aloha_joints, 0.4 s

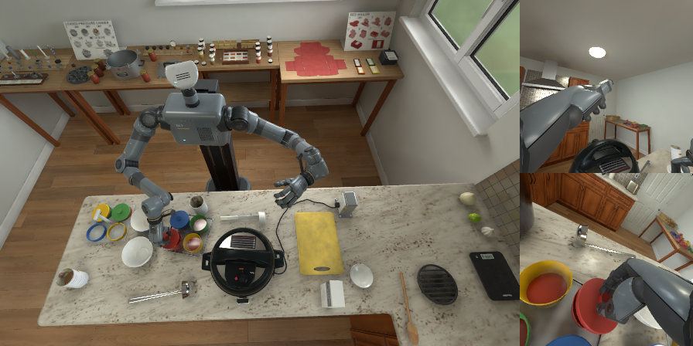R joints 36 41 -44 107 29 -82 69, 601 -118 104, -8 14 -99, 98 -18 -11, 16, tips 17 28 123, 25 60 124, 6 62 125, -13 54 121. L joints -2 59 42 105 130 -61 -6, 506 400 441, 31 -86 -41, -75 5 -66, 0, tips 67 -95 80, 27 -81 105, 6 -85 111, -16 -79 106. Torso joints 782. Base. Camera 899 373 1272, -51 -4 -86, -4 100 -1
[-0.032, 1.030, 0.725, 1.824, 2.263, -1.072, -0.102, 0.00, 0.067, -0.095, 0.080, 0.027, -0.081, 0.105, 0.006, -0.085, 0.111, -0.016, -0.079, 0.106, 0.626, 0.712, -0.777, 1.875, 0.505, -1.426, 1.201, 0.17, 0.017, 0.028, 0.123, 0.025, 0.060, 0.124, 0.006, 0.062, 0.125, -0.013, 0.054, 0.121, 0.782, 0.000, 0.000, 0.000]

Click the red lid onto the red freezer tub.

[-0.032, 1.030, 0.725, 1.824, 2.263, -1.072, -0.102, 0.00, 0.067, -0.095, 0.080, 0.027, -0.081, 0.104, 0.006, -0.085, 0.110, -0.016, -0.078, 0.106, 0.621, 0.702, -0.787, 1.886, 0.489, -1.435, 1.216, 0.01, 0.018, 0.048, 0.117, 0.024, 0.050, 0.121, 0.006, 0.054, 0.122, -0.014, 0.055, 0.121, 0.782, 0.000, 0.000, 0.000]
